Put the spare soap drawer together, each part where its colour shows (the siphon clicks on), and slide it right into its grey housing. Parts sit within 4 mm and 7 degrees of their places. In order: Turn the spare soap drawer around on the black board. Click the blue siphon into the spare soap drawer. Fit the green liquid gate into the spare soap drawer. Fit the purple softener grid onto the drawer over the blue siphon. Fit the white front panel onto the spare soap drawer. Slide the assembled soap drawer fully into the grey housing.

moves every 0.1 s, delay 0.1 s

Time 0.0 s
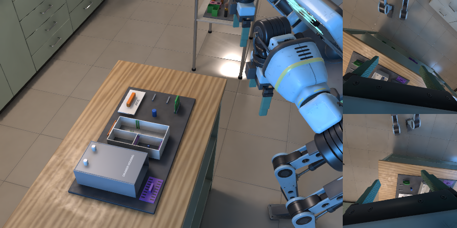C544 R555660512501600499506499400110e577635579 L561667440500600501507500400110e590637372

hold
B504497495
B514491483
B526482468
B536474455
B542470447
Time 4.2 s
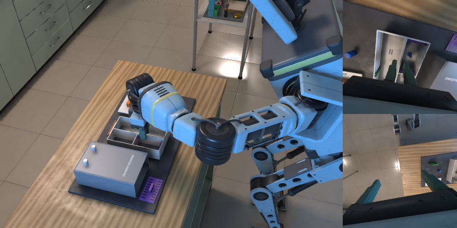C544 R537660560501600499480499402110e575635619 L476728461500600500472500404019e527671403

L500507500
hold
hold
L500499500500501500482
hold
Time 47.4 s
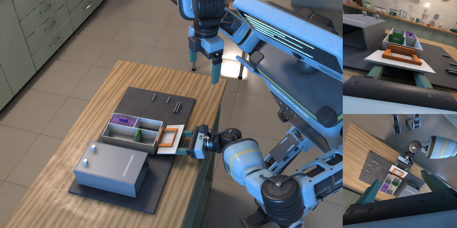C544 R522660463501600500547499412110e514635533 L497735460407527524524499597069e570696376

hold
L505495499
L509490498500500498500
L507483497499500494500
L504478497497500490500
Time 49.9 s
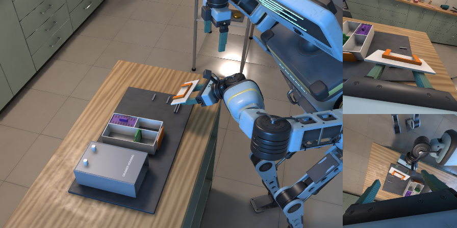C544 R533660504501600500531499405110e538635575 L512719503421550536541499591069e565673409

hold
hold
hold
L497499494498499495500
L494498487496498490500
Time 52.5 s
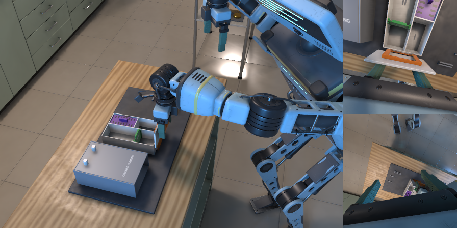C544 R534660504501600500531499405110e537635575 L494718461499600501525499597069e562667423

L503502502
L503504502e502499496
L501507500e502499497
L500508499
L500508500
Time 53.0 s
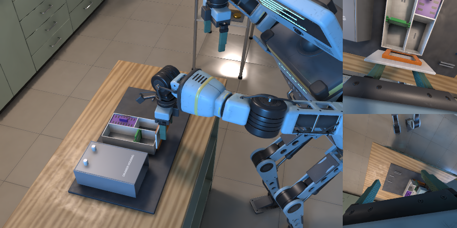C544 R534660504501600500531499405110e537635575 L495721461498600501525499597069e562666422

L500506500500500500500
L500504500
hold
hold
hold
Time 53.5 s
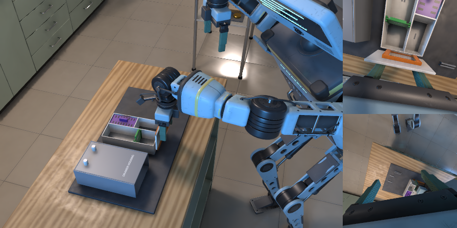C544 R534660504501600500531499405110e537635575 L495722461498600502525499597069e562667422

L500508500
L501512500
L501511500
hold
L500505500500501499500
hold
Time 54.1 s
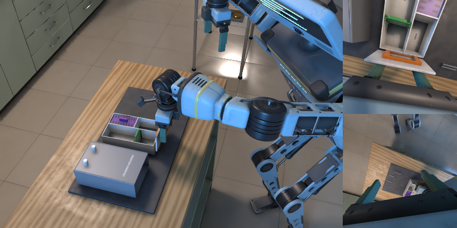C544 R534660504501600500531499405110e537635575 L495724461497600502525499597069e562668421

hold
L501512500
L501519500
L500522500
L500522500
L501522500
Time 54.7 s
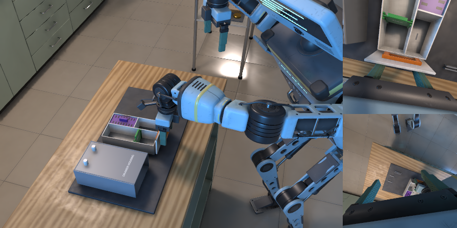C544 R534660504501600500531499405110e537635575 L495728461497600502525499597069e562671420

L501520500
L501515500
hold
hold
hold
L501511500
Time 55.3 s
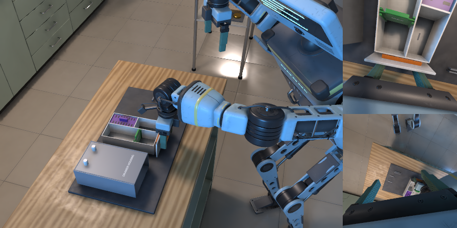C544 R534660504501600500531499405110e537635575 L495732461496600502525499597069e562673420

L501508500
L501504500
L501501500500500499523
hold
hold
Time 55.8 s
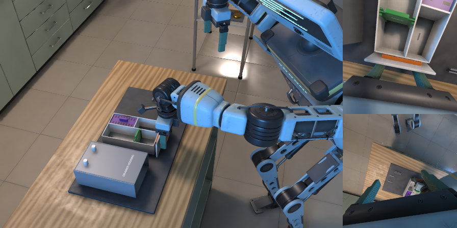C544 R534660504501600500531499405110e537635575 L495732461497600502525499597069e562673420

hold
Le500497501
L501500500501500505500
L503499499502500511500
L503498498504500514500
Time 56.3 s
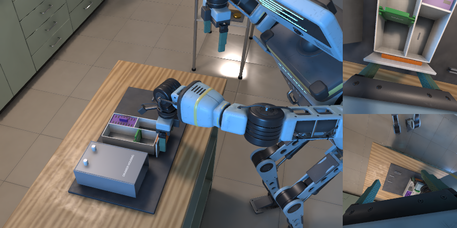C544 R533660504501600500531499405110e537635575 L495732462495600502525499597092e562672418

L502498499505500516500
L501498500504500517500e512492471
L501498501504500517500
L501497501505501517500
L502498500505501517500e511495479
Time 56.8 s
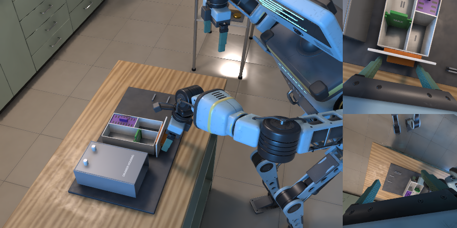C544 R533660504501600500531499405110e537635575 L496731461465593509525500597092e568668401

L502498499504500517500
L502497500504500517500
L502498500505500517500
L502499499505500517500
L502498500505500517500
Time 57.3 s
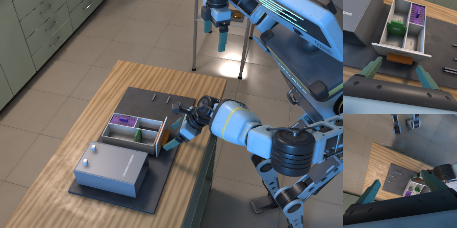C544 R534660504501600500531499405110e537635575 L497730461437576516525500597092e574668390

L503498500504500517500
L503498500504500517500
L503498500504500518500
L503497500504500518500
L503497500504501517500
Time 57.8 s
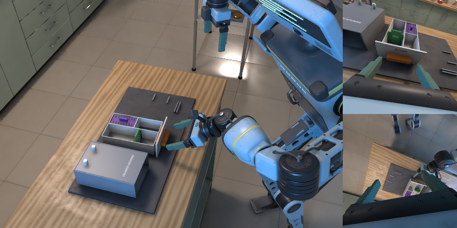C544 R534660504501600500531499405110e537635575 L499729461418553521525500597092e578681382

L503498499504500513500
L502499499503500509500
L501499500501500505500
L500499500500500502500
L500500501
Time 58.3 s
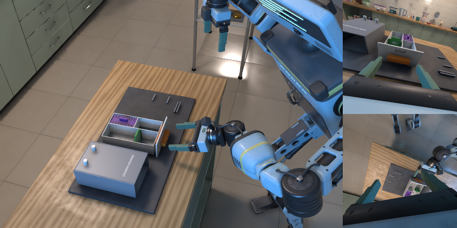C544 R534660504501600500531499405110e537635575 L500728460408530524525500597092e582693379

hold
L499501500
L492503500
L485505501
L484505502
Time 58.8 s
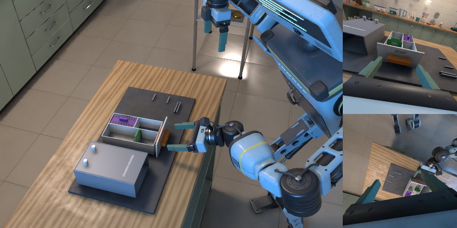C544 R534660504501600500531499405110e537635575 L498728460407529524525500597092e582694380

L487504502
L490503502
L491503502
L494502502
hold
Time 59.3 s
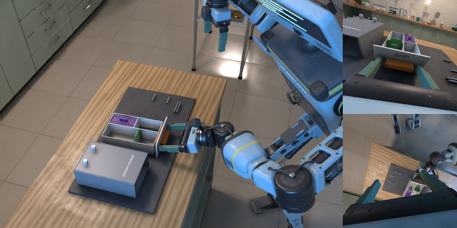C544 R534660504501600500531499405110e537635575 L491730462407529524525500597092e579695383

hold
L500500499500500500460
L500500499500500500460
L500500500500499500460
L500500500500500500460
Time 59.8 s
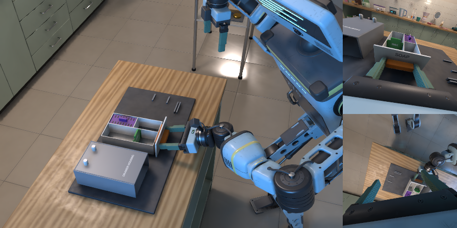C544 R533660504501600500531499405110e537635575 L491730461407529523524500597070e579695383

L500498500500500500490
L500485500500500500490
L500469500500500500490e499477497
L502456497500500501500e500467496
L506453493
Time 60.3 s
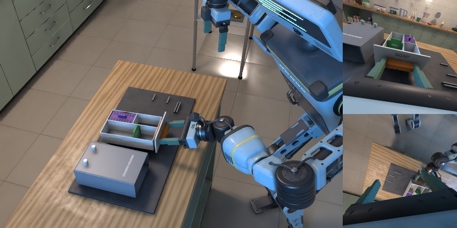C544 R533660504501600500531499405110e537635575 L491722461408531523524500597069e578690383

L515464481500499502500
L524476468500498502500
L529487462501497501500
L530491461
L531494461501498501500
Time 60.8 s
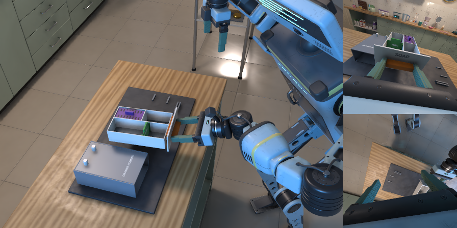C544 R533660504501600500531499405110e537635575 L501708449407530521522500598069e589678371

L531494460500498501500
L532495459500497501500
L532495459
L532494460501498501500
L531495461501497501500e556500485
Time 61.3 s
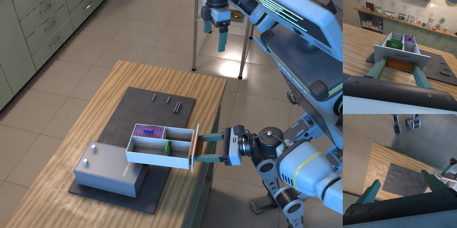C544 R533660504501600500531499405110e537635575 L521705425406530517518499598069e616677356

L527506465e552506490
L523520471500498501500e542514495
L514535483e522518498
L505545494e503519500
L500542500e494518501
